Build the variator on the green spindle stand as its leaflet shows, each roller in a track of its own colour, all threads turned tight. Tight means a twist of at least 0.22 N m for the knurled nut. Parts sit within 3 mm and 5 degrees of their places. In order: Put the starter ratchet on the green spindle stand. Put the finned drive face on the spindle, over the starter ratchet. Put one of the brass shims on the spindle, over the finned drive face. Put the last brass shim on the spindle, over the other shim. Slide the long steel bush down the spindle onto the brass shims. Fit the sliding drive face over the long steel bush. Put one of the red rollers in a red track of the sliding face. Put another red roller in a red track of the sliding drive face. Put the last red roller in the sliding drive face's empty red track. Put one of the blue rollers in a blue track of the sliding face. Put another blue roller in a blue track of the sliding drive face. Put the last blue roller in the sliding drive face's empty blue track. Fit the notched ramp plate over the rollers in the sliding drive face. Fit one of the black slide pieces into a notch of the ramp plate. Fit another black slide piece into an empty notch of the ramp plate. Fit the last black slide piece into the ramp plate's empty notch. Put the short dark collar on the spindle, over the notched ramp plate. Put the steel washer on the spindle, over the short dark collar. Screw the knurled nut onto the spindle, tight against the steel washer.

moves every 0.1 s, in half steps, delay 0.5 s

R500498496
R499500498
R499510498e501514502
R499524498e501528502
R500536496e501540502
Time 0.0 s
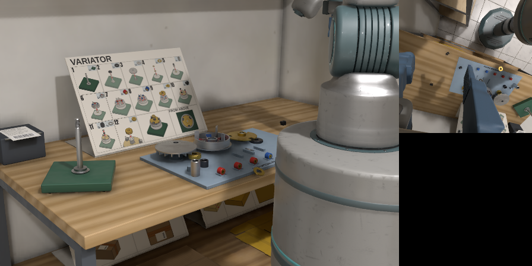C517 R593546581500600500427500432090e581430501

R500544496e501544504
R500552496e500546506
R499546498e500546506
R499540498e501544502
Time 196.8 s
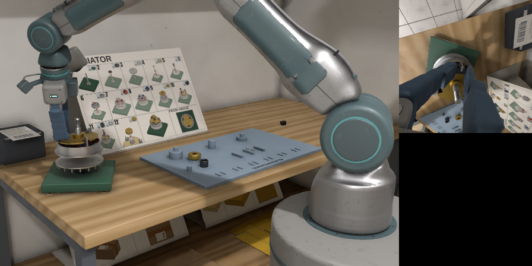C517 R418589531497597525487474596019e506493485

hold
hold
R504500499
R504504499
R503506501
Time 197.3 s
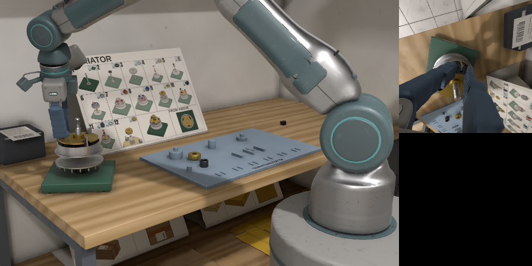C517 R418587531497597525487474596019e506493485

R503506501
hold
R504500499
hold
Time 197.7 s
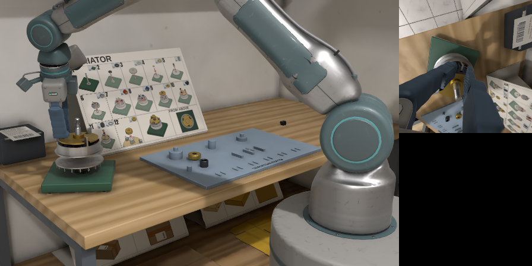C517 R418588531497597525487474596019e506493485

hold
R503494501
R503492501498500501510
R503494501498500501504
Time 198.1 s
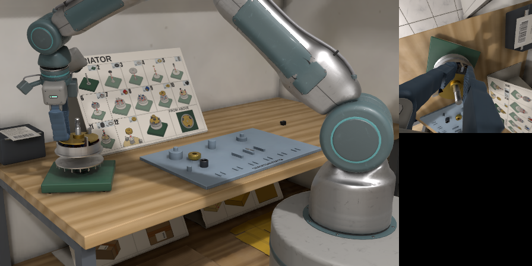C517 R418589531497597525487474596019e505493485

R503496501
hold
hold
hold
hold
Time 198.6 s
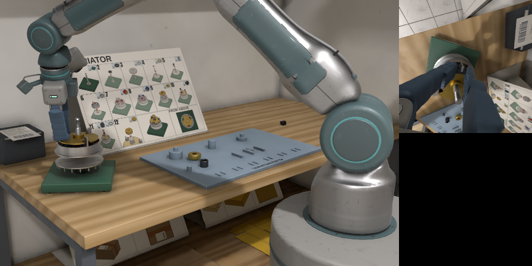C517 R418589531497597525487475596019e506493485

hold
R503476501
R505454502
R520430507
R540420515
R573432528
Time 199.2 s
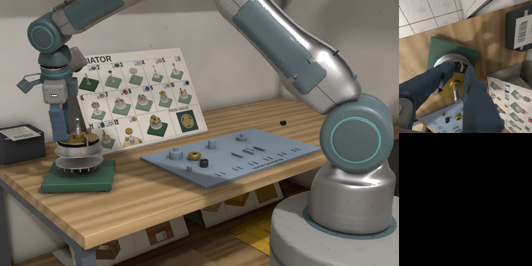C517 R418589531497597525487475596023e506493485

R600456539500500500503
R616484546
R619502547
R619514549499502498500
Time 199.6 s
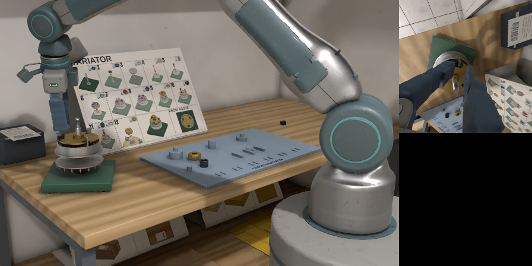C517 R419581532497597525487475596023e508490485

R621520548
R620522546
R619522547500502500500
R619522547500502500503
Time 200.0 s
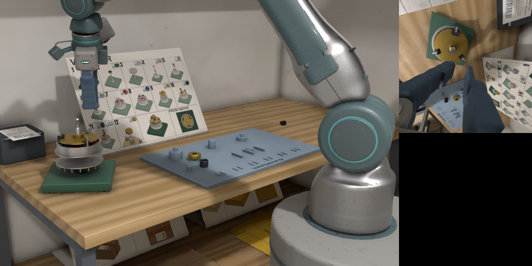C517 R438571539496597525487475596026e523479485

R619522547499502498500
R618522545
R619522547499502498500
R619522547
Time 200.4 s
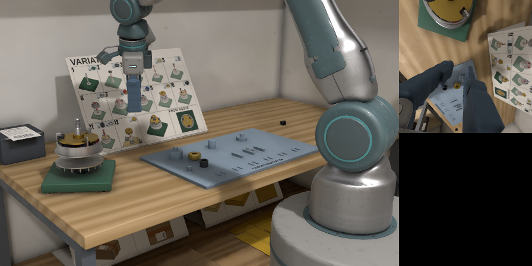C517 R463576550496597524487476596026e537472486

R619522547
R616522546499502498503
R617522547
R617524547
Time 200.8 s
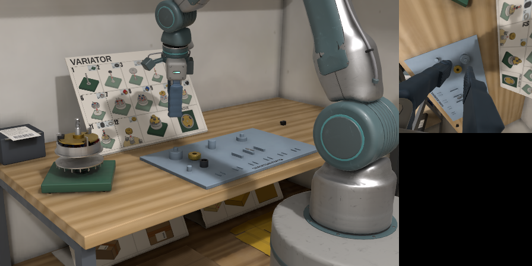C517 R487581560497597523488477597029e548469487

R619524547
R616522546
R616522546501502497500
R617522547
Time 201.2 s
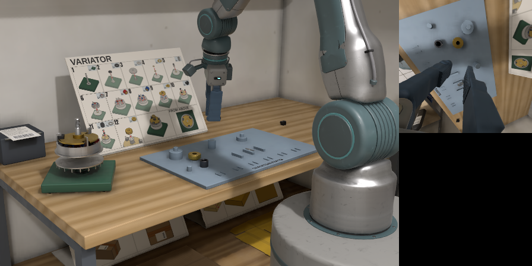C517 R512586570497597522489477597029e556468490

R617522547499502498503
R617522547
R617522547501502497504
R617524547501502497500
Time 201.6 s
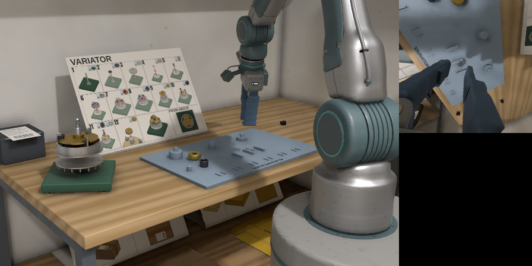C517 R537591581497598522489478597032e563469496

R615524548
R615524548
R611524545
R596524538499502498500
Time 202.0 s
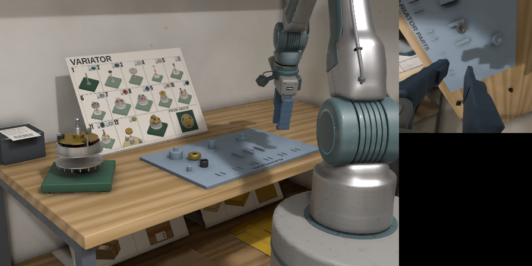C517 R561597591497598521490479597035e571472505

R576524531
R554524524
R538522515
R520512507
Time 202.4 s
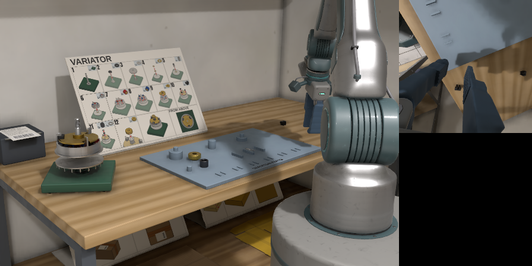C517 R586602601497598521491479597037e580478515

hold
hold
hold
hold
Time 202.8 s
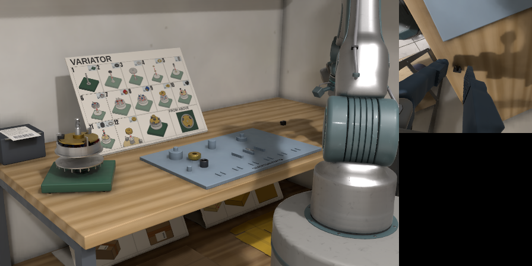C517 R603608609498598520492480598037e588484523

hold
R499498496
R497498497
hold
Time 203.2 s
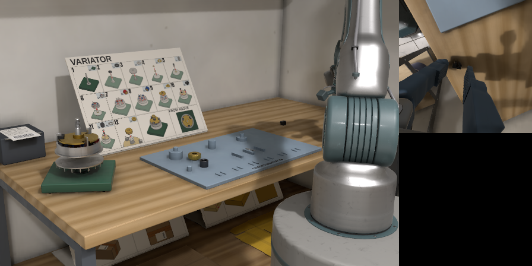C517 R605610610498598520492480598037e590486524

R499496498
hold
hold
hold
hold
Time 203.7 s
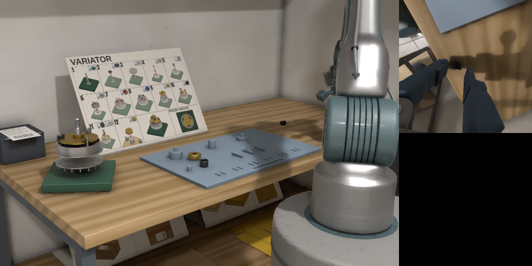C517 R605610610498598520492479598037e590486524

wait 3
R502508495500498500492
R503518492
R502514493500498500500
R500504496
R501504497
R501510497
R500512496
R500510494
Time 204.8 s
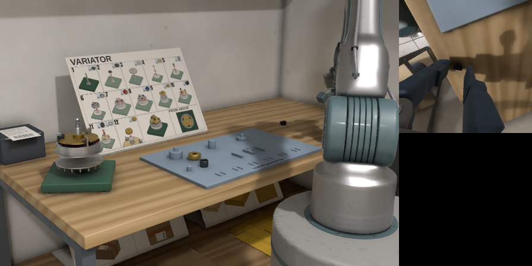C517 R605612609498598520491480597029e590486525

hold
R499500496
hold
hold
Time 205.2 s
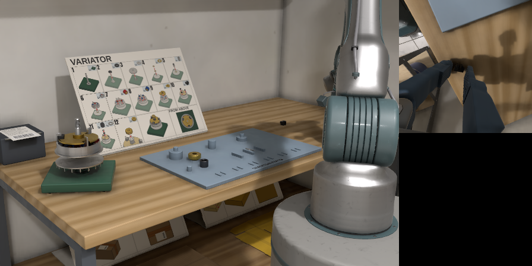C517 R605614609498598520490480597029e590487526

R501498497502500499483
hold
hold
hold
R499496498
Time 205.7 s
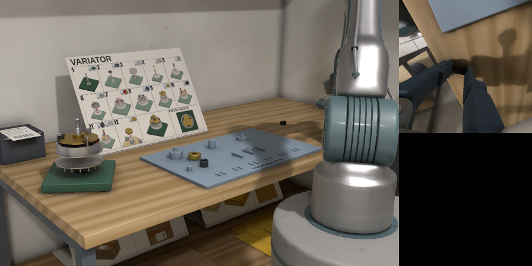C517 R605616609498598520490480597029e591488527

hold
hold
hold
R491478493501498502500
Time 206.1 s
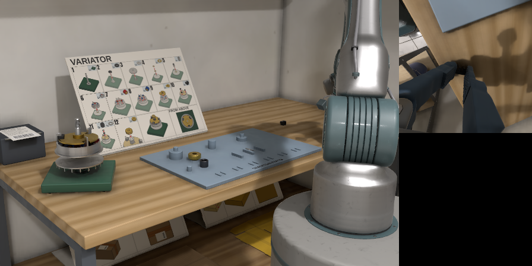C517 R605616608498598521490479597019e591488527

R475460486501492502500
R444450470500482500500
R415454456500474500500
R394462446500468500500
R388468442499466503500
R385474439497464503500
